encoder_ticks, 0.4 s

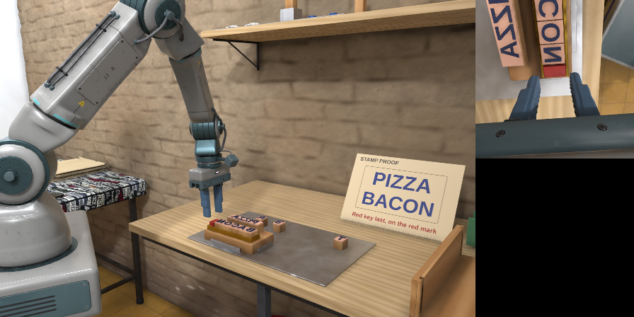R joints 8 38 38 116 -41 38 -59, 483 164 82, 3 -2 -100, -89 -45 -2, 34. Torso joints 549. Base. Camera 143 -803 433, 39 90 -20, 92 -40 -2
2137,2476,2476,3373,1583,2483,1374,34,549,0,0,2048

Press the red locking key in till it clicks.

1999,2279,2355,3497,1337,2362,1673,34,548,0,0,2048
